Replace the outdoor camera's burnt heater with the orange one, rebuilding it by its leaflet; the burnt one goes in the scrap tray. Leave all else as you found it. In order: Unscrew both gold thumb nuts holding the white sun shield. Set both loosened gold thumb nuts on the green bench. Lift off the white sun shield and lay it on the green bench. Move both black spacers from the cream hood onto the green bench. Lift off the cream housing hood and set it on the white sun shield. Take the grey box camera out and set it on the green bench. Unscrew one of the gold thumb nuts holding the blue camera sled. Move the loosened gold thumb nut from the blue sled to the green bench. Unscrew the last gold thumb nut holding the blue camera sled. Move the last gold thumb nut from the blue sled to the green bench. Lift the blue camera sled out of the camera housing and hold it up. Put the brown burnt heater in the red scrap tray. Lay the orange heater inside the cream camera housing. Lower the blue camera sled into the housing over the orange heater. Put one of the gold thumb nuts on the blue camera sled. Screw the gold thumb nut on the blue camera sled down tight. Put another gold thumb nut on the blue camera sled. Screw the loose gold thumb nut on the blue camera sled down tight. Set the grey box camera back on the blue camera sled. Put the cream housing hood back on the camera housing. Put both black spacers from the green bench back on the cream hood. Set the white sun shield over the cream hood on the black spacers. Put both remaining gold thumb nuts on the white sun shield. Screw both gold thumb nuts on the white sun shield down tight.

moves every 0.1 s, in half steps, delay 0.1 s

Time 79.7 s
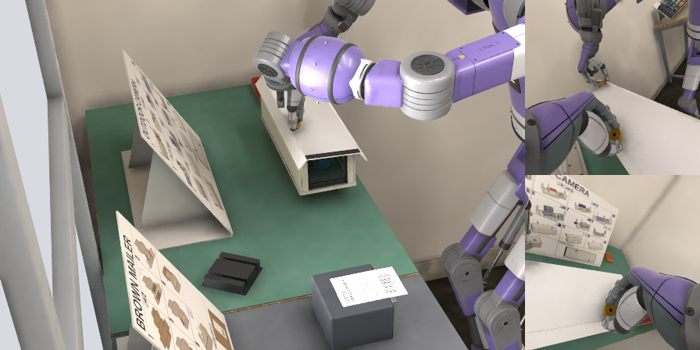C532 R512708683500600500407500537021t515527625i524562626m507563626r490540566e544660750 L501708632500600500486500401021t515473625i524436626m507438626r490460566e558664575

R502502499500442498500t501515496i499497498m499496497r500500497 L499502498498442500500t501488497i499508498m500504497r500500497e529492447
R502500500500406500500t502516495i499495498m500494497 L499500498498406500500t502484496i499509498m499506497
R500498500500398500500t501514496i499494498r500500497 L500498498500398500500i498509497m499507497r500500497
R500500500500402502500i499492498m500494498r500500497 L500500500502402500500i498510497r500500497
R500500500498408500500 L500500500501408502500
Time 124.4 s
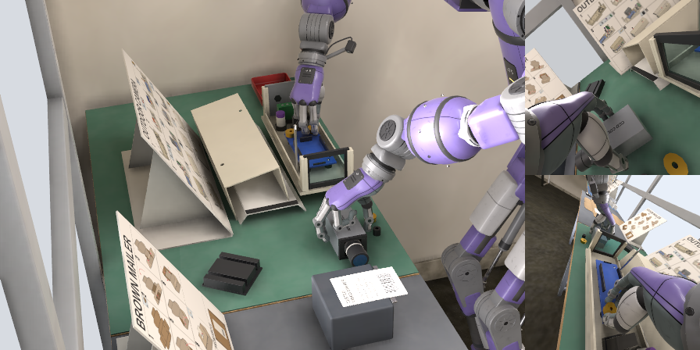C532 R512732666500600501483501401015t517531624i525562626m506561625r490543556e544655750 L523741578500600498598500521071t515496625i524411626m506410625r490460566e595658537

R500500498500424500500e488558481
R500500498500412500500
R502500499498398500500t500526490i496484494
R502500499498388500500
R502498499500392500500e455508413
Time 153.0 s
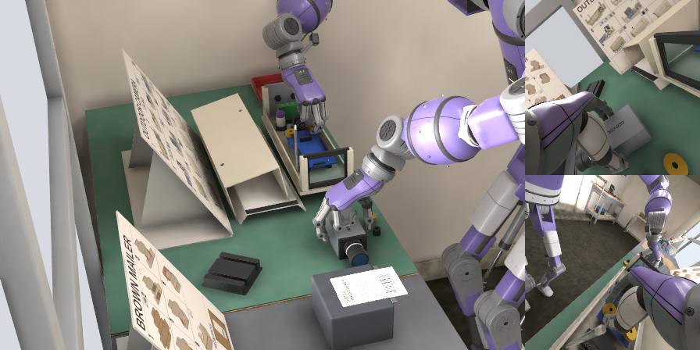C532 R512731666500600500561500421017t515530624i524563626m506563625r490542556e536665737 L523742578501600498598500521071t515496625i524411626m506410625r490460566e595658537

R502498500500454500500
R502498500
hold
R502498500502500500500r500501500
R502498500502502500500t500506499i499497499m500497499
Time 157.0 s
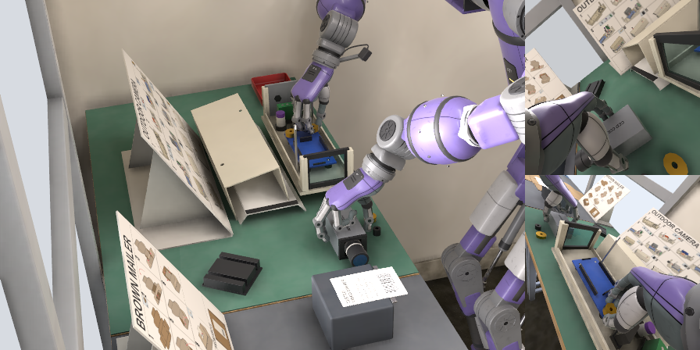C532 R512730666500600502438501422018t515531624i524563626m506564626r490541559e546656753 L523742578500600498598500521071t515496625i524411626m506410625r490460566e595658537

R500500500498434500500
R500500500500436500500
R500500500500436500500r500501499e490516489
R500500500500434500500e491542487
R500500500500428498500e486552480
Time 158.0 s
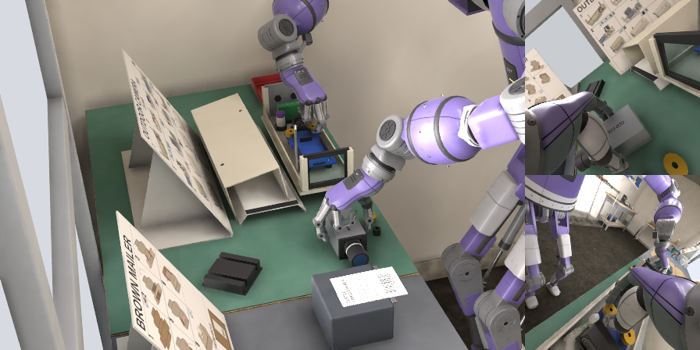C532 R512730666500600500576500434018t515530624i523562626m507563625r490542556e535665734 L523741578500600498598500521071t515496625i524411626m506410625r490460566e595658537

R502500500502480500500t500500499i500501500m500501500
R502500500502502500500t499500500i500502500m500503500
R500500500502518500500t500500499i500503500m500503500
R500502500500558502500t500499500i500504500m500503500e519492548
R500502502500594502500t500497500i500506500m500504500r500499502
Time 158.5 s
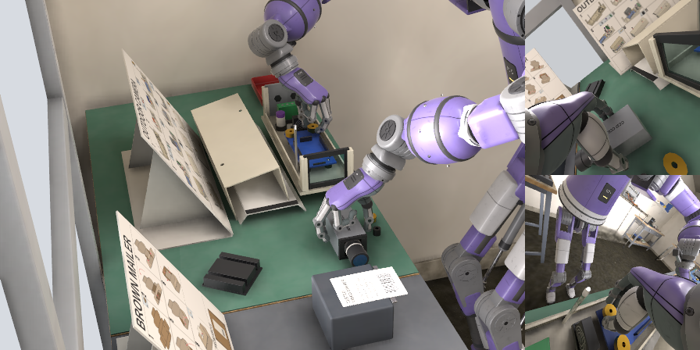C532 R512730665500600501570501429024t515527624i524565626m507566625r490542556e536664736 L523742578501600499598500521071t515496625i524411626m506410625r490460566e595658537

R501500504500612502500t500497500r500499505
R500496502500610502500t500498500i500502500r500499505e543470570
R500498500498596501500r500499506
R499498498498578501500r500499505e523468532
R500500498498572500500
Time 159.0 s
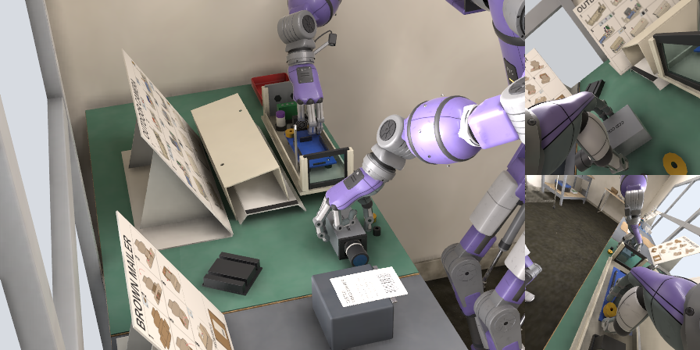C532 R512730666499600502490502401030t515524624i524569626m507569625r490540564e545658751 L523742578500600498598500521071t515496625i524411626m506410625r490460566e596658537

R500500500498568500500e510478511
R502500500498568500500r500500501
R500498500500568502500
R500502500500576500500
R498500500500588502500e487528485
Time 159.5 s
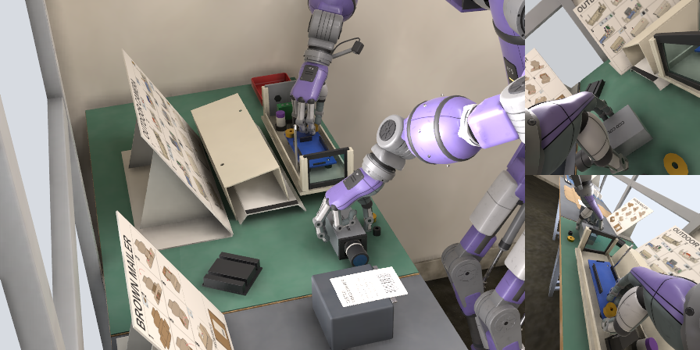C532 R512730666500600501440501420030t515524624i524569626m507569625r490540566e546658753 L523742578501600498598500521071t515496625i524411626m506410625r490460566e595658537

R499498498500598502500
R497498497500606502500
R499498498500612502500e450528418
R500500500500612502500
R500500500501600502500t500505500i500494500m500495500
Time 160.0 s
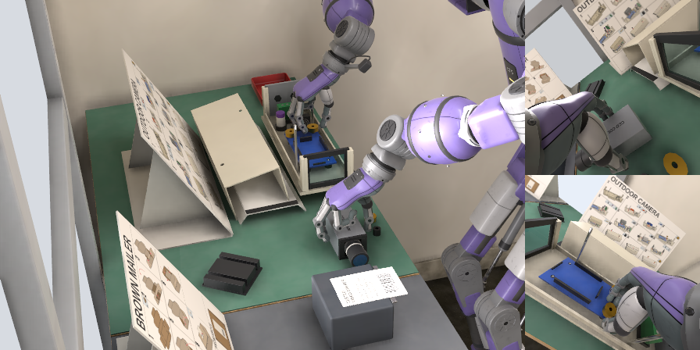C532 R512730666500600500400500498030t515524624i524569626m507569625r490540566e537666738 L523742578500600498598500521071t515496625i524411626m506410625r490460566e595658537

R500502500502558500500i500493500e476516445
R500500500502524499500t500505500i500493499m500495500
R500500502500508498500t500505500i500493499m500495500
R500500500500506500500t500499500i500498499m500495500
Rm500495500
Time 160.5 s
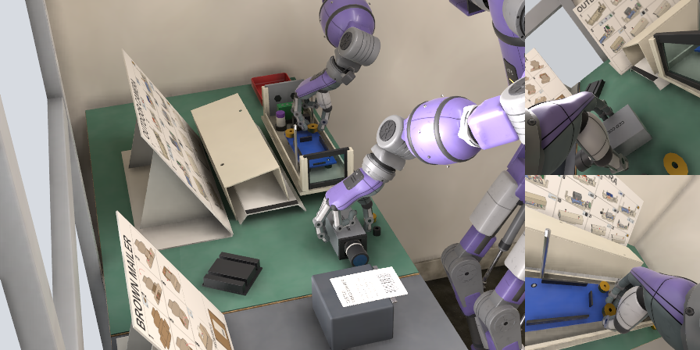C532 R512730666500600500407500536020t515528625i524563626m507563626r490540566e534668731 L523742578500600498598500521071t515496625i524411626m506410625r490460566e595658537

R502502500500486500500t501506499i499496499m500498499
R502502500500442498500t501513497i499493499m499497498r500500498
R502500500500404498500t502518495i499491498m499494497r500500497e538470583
R502500500500384500500t501516495
R502500500500384500500i498490497r500500497
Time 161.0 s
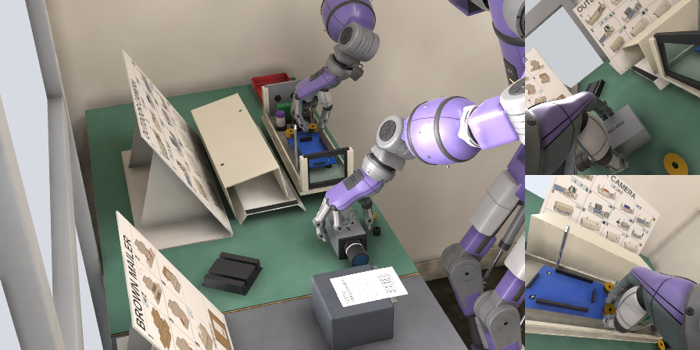C532 R512730666500600501400500491017t515530624i525563626m506562625r490540564e540664744 L523741578500600499598500521071t515496625i524411626m506410625r490460566e596658537

R502502500500392498500t501514496r500500497e541468561
R502502500500396498500m500494497e526454537
R502500500499412498500r500500497
R502500500499426498500
R502500500499434498500
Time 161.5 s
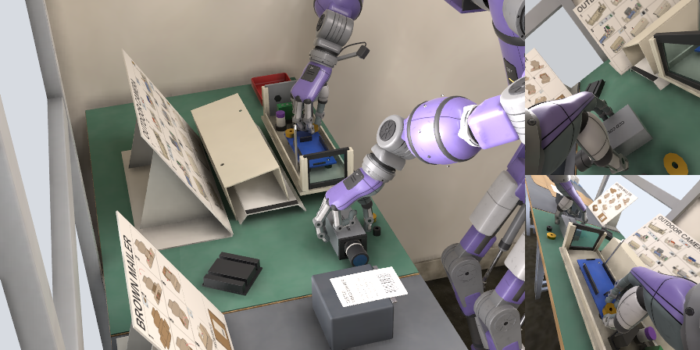C532 R512730666500600501449501414017t515531624i524563626m506562625r490540559e546655752 L523742578501600498598500521071t515496625i524411626m506410625r490460566e595658537

R500500500500438500500t501513496r500501498
R500500500500438500500e492512490
R500500500500436500500e494540492
R500500500500434500500r500501499e491552487
R502500500500418500500e480552471
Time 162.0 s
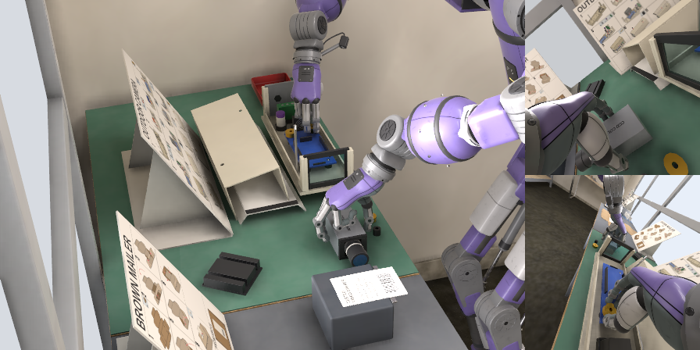C532 R512730666499600501497501400017t515530624i524563626m506562625r490541557e544659750 L523742578500600498598500521071t515496625i524411626m506410625r490460566e595658537

R502500500500400498500
R502500500500386498500t500513496r500501499
R502500500500386500500
R502498500500416500500e465502430
R502498500502458500500
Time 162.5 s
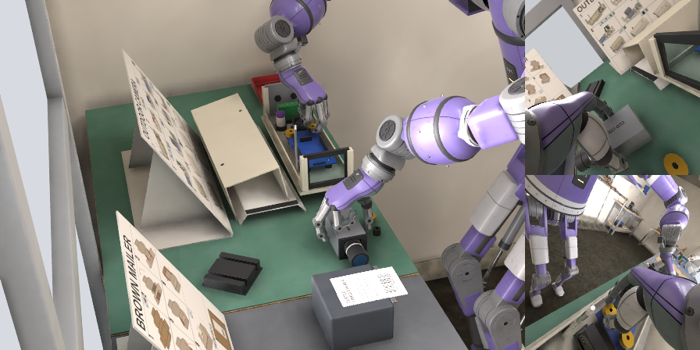C532 R512730665500600500579500439017t514529624i524562626m506561625r490543556e535666733 L523742578501600498598500521071t515496625i524411626m506410625r490460566e595658537

hold
Rt502515496m501495499
Rt501514496i498492497m501496498
R500500500500502500500t501506499i499496499m500498499
R500500502500504500500t500499500i500501500m499500500
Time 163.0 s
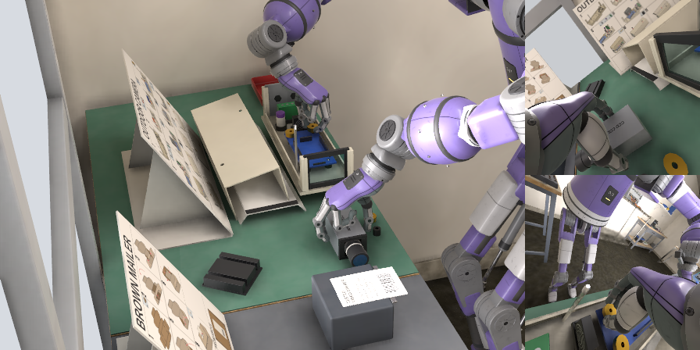C532 R512730665500600500582500442018t514529624i524562626m506561625r490543556e534666731 L523742578500600498598500521071t515496625i524411626m506410625r490460566e595658537

R500500502500506500500m499501500
R500502502500506500500t500499500i500502500m500502500
R500502500500536500500t500498500i500502500m500502500
R500502500501576502500t500496500i500504500m500504500
R501500502500604502500t501495500i500506500m500505500r500498504e544486582
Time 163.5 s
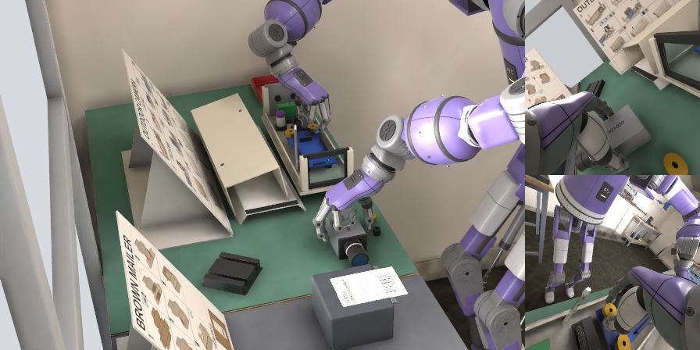C532 R512730665500600501569501428023t514526624i524565626m506564625r490543556e537666738 L523742578501600499598500521071t515496625i524411626m506410625r490460566e595658537

R501498502498612501500t501498500i500504499r500499505
R500498500498602501500t501500500m501502500r500499506e539468561
R500500500498586500500m501501500r500499506
R500498500498576500500r500499505
R500500500498572500500e513478515
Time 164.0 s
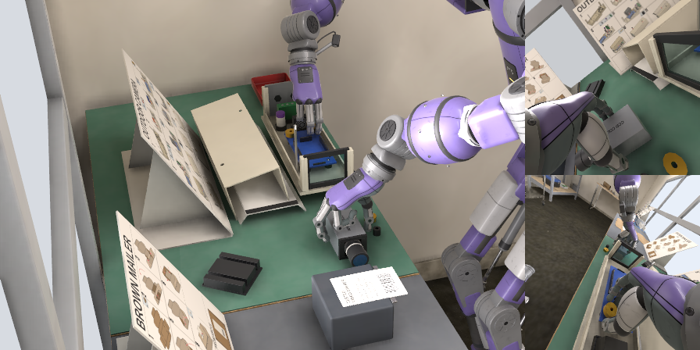C532 R512731666500600501484501401030t515524624i524569625m506569625r490541564e546659752 L523742578501600499598500521071t515496625i524411626m506410625r490460566e595658537

R502500499500570500500
R502500499500570500500
R500500500500574500500
R498498500500586502500
R496498499499596504500e478528470
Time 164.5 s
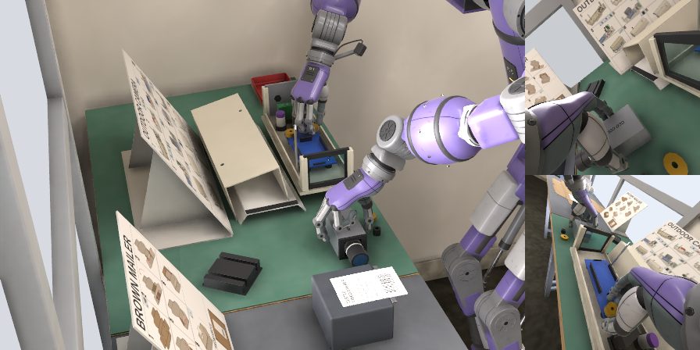C532 R512730666501600501433501426030t515524624i524569625m507569625r490541565e547661753 L523742578501600498598500521071t515496625i524411626m506410625r490460566e595658537

R497500497499606504500
R497500497500610502500e452528427
R500500500500616500500
R500498500500608500500t500503500i500498500m500498500e454528407
R502500500502572500500t500506500i500496500m500495500
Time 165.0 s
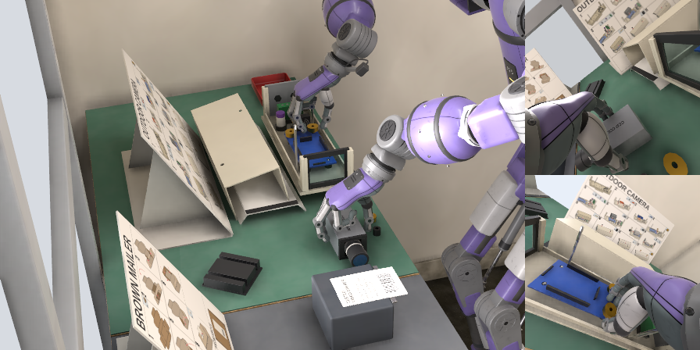C532 R512730666500600500401500512030t515524624i524569625m507569625r490541566e536669735 L523742578501600498598500521071t515496625i524411626m506410625r490460566e595658537

R500502500502532500500
R500502502502510500500t500505500i500496500m500495500
R500502500502504500500t501500500i500496500m500498500
R500500500502504499500i500496500m500501500
R500500500500496498500t500504499i499500500m500498499
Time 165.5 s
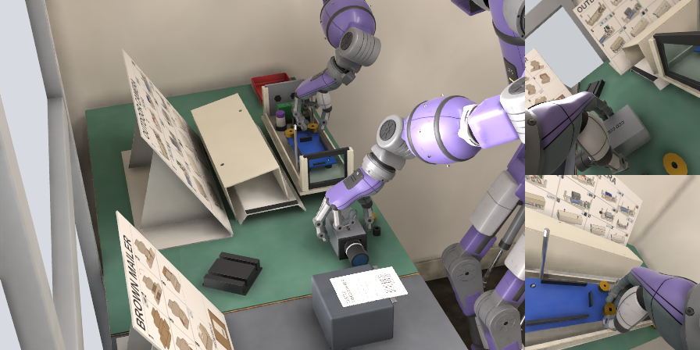C532 R512730666499600500407499536021t515528625i524564625m507564626r490541566e534670731 L523741578500600498598500521071t515496625i524411626m506410625r490460566e595658537

R500500500500456500500t500510497i499498499m500496498r500500499
R500502500500412500500t501512497i499497499m500494498r500500497e531472575
R500500502500388500500t501512497i499496499
R500500502500382498500t500512497i499496499m499494498r500500497
R500500500500388500500t499513496i499495498m499493498r500500497e547466571
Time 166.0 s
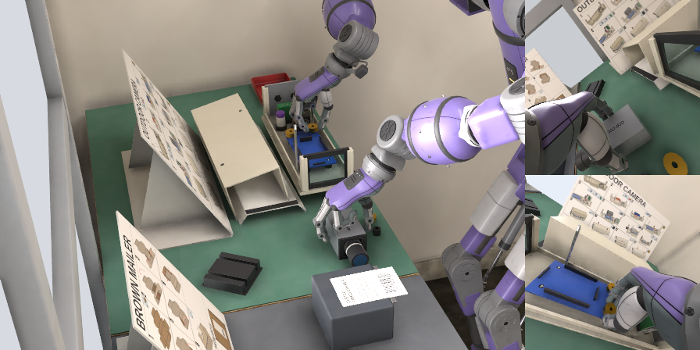C532 R512730666500600501403500478018t517531624i523564625m507564625r490541563e542665747 L523742578500600499598500521071t515496625i524411626m506410625r490460566e596658537

R502500500498392500500t499514496e533456545
R500500500498406500500r500500497
R500500502499422498500t499513496
R498500501499432498500r500501497
R498500500500434500500
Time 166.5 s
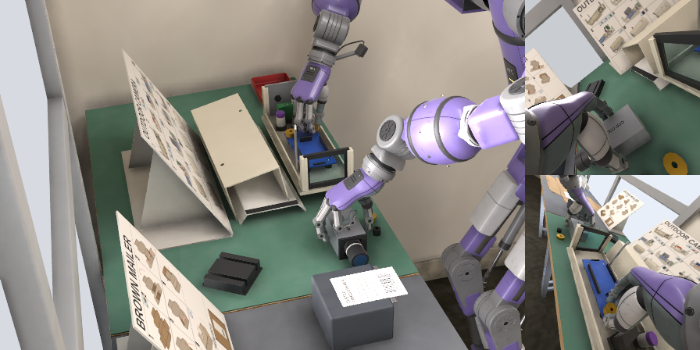C532 R512730666500600501451501413018t515531624i523564625m506564625r490541559e546656753 L523742578500600498598500521071t515496625i524411626m506410625r490460566e595658537

R498500500500434500500
R498500500500434500500m500492497r500501499e491528487
R500500500498432500500e489546485
R500500500500420500500
R500500500500402498500
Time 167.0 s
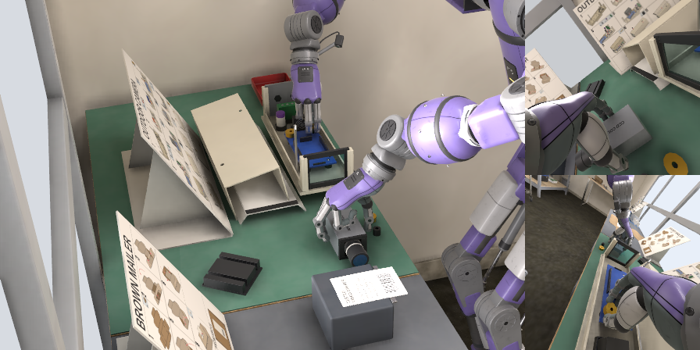C532 R512730666499600501517501401018t515531624i523563625m506564625r490542556e543661748 L523742578501600498598500521071t515496625i524411626m506410625r490460566e595658537

R500500498500388498500
R500500498500382498500
R502500499500410500500
R502500499500458500500
hold
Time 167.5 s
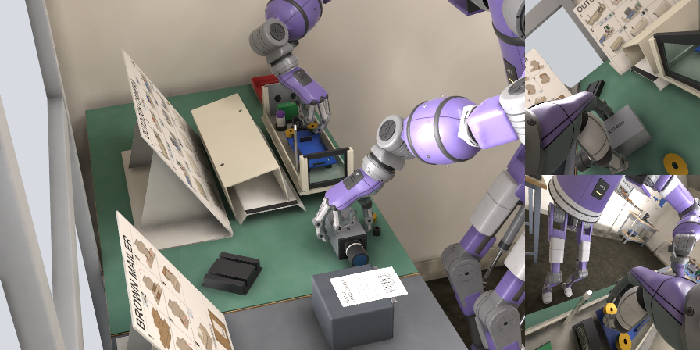C532 R512730666500600500581500441018t515531624i523563624m506564625r490542556e534666732 L523742578501600498598500521071t515496625i524411626m506410625r490460566e595658537

hold
hold
R500498500
hold
R502494500
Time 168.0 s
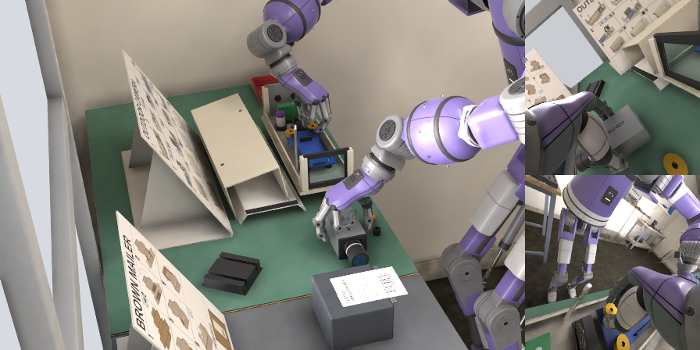C532 R512730666500600500582500443018t515531624i523563624m506564625r490542556e534666732 L523742578500600498598500521071t515496625i524411626m506410625r490460566e595658537

R502490500t498509498i500498500m500494498r500501499
R500486500
R500486500
R500486500
R500486500e498486500
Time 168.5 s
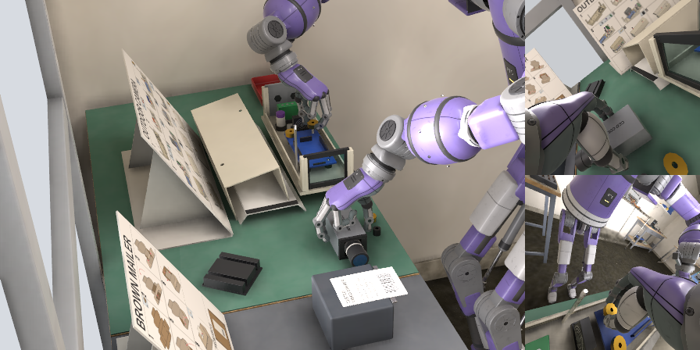C532 R512727666500600500582500442018t513530624i523563625m506564626r490543555e534665732 L523742578500600498598500521071t515496625i524411626m506410625r490460566e595658537

R500490500
R500494500t501510497m500493497
hold
Rt501511497
hold
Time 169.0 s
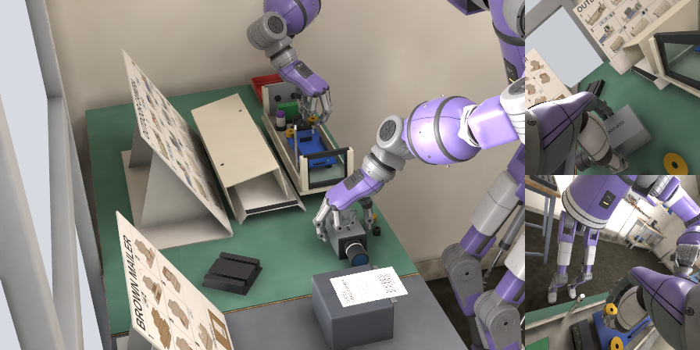C532 R512725666500600500582500442018t514531624i523563625m506564625r490543555e534663732 L523742578500600498598500521071t515496625i524411626m506410625r490460566e595658537

Ri500497499m500492497
R500494500500502500500 L500496500
R500470500500514500500 L500474500
R500440500500528500500 L500450500t500502500i500497500m500498500
R500416502500540500500 L500432500
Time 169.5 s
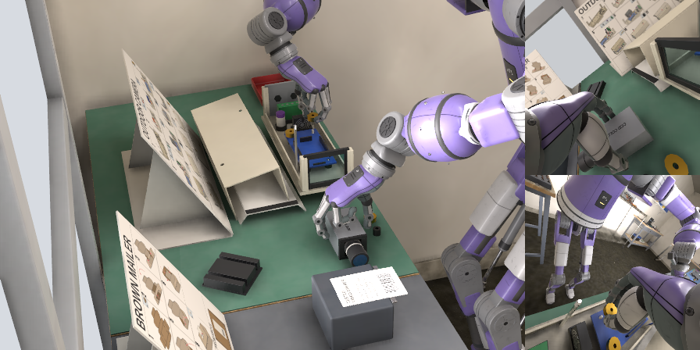C532 R512719666500600501576501435018t514531624i524563625m506564625r490543555e535661735 L523737578500600499598500521071t515496625i524410626m506410625r490460566e597656537

R498408510500550500500e527456552 L500420500i500498500
R486430540500564500500e546464575 L500402500
R474458576498578500500t501512496m499491496e563478591 L499384504502498500500
R465484603498586500500t502513496i499497499e579492599 L504386528
R463496612500590500500e585498590 L506402551
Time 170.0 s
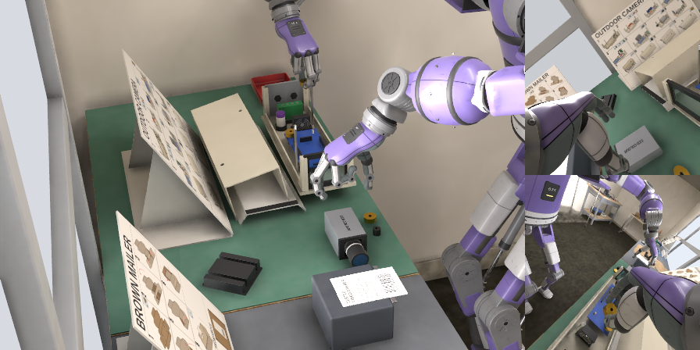C532 R507705679500600500525500403018t514531624i524563625m506564625r490543555e548653755 L523711580500600500598500522075t515498625i524408626m506408625r490460566e602645535

R463500614500590500500i499496499 L507442567
R461502612500590500500t500513497 L506480569500498500500
R462510610500592500500 L505502547
R467518597500588500500
R477548571500584500500
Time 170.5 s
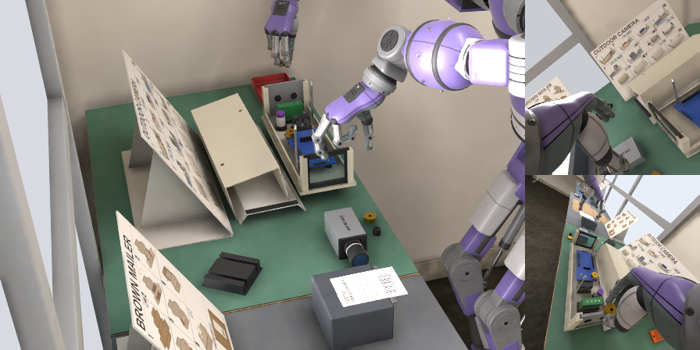C532 R497707710500600500440500420018t515531624i524563625m506564625r490543555e569655771 L525704593500600499597500523075t515498625i524408626m506408625r490460566e595640539

R485582546502578500500
R491608520502570500500
R497616505500564502500
R500612498500558502500 L500500502
R501602496500550502500e465520481
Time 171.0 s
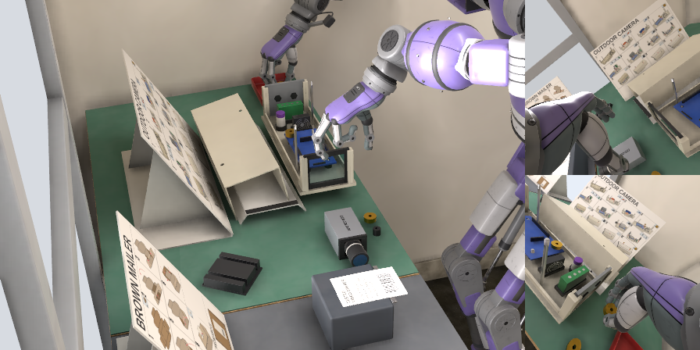C532 R495732714500600500407500462018t515531624i524563625m506564625r490543555e570660772 L524704593500600500597500523075t515498625i524408626m506408625r490460566e595640539

R501580496500534500500 L500500500e500494500
R499556498500516500500
R500536498
R500524498t499510497i500497499m500494497
R500510500t500503499i500499500m500498499
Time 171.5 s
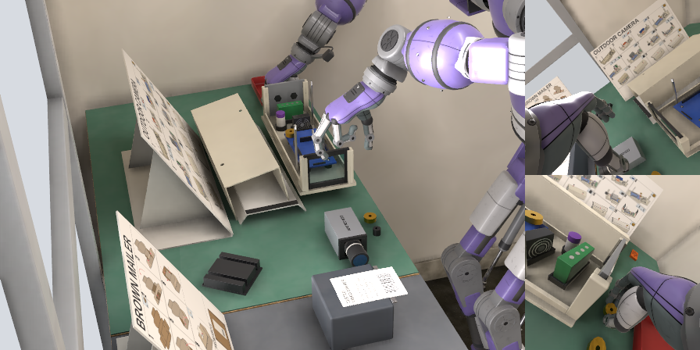C532 R495746713500600500403500477018t515531624i524563625m506564625r490543555e565663769 L525704593500600499597500523075t515498625i524408626m506408625r490460566e595640540

Rt500499500i500501500m500501500
Rt500499500i500502500m500501500
Rt500498500i500502500m500502500
Rt500498500i500503500m500502500
Rt500494500i500506500m500505500r500499502
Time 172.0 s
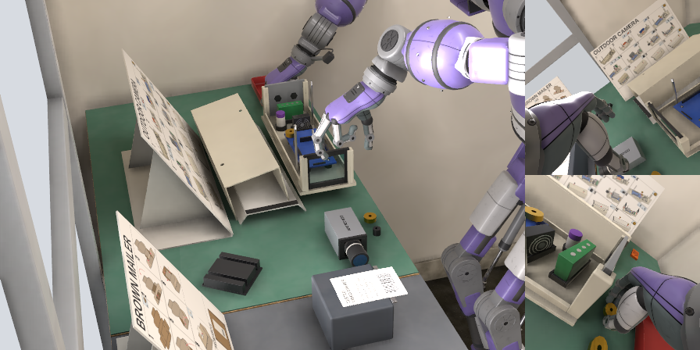C532 R495746714500600500403500477023t514528625i524565625m506567625r490543555e565663768 L524704593500600500597500523075t515498625i524408626m506408625r490460566e595640540

Rt501494500r500499505
Rr500499505
Rr500499505
Rm501501500r500499505
Ri500501500r500499504
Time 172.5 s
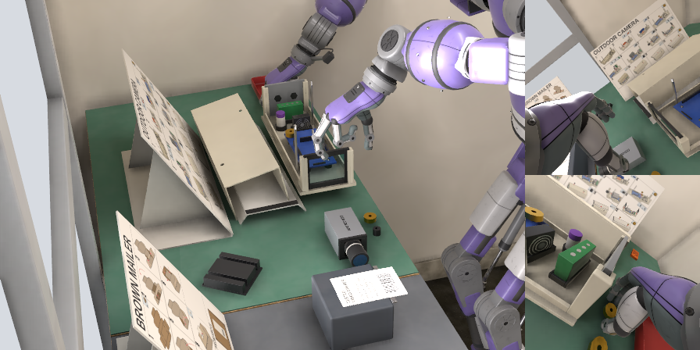C532 R495746714500600500403500477034t515522625i524571625m506571625r490541563e565663768 L524704593500600500597500523075t515498625i524408626m506408625r490460566e595640540

Rr500499503
Rr500499502
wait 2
R500476500t500501500i500499500m500499500
R500448500500502500500
R500418500500508500500
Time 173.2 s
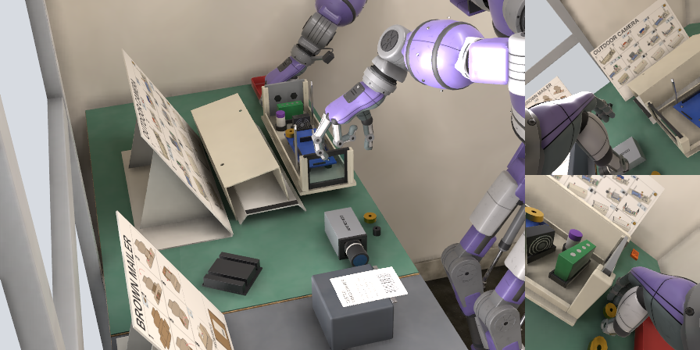C532 R495741714500600500402500478033t515523625i524571625m507571625r490540566e567662770 L524704593500600500597500523075t515498625i524408626m506408625r490460566e595640540

R500402498500514500500
R500386498500520500500
R501382494500522500500
R503386472500524500500e483472492
R503400443500528500500
